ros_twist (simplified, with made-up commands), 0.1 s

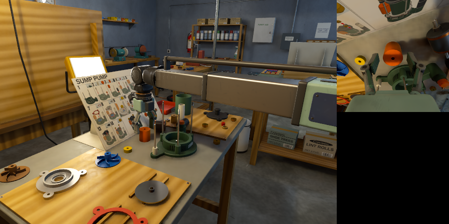R 893 -190 42, -1 0 -100, -26 -97 0, 69. Base. Camera 372 487 406, 49 -81 -32, -86 -52 2

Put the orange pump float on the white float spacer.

twist: {linear: {x: 0.002, y: 0.000, z: -0.010}, angular: {x: 0.03, y: -0.05, z: 0.00}}
gripper: {position: 0.069}
cmd_vel: {linear: {x: 0.000, y: 0.000}, angular: {z: 0.00}}
